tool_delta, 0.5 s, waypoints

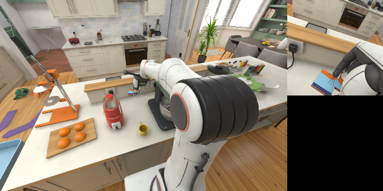R -66 509 633, -24 97 -3, -7 1 100, 31, tips 21 30 176, 22 100 178, 9 64 89, -14 61 79, -31 59 72. Base. Head -17 41. Camera 742, 0 66 75, 100 0 0

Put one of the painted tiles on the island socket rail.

R598666520505502477484t503526494i503477494m500500500r500500500l501500501 B500500500 E499500
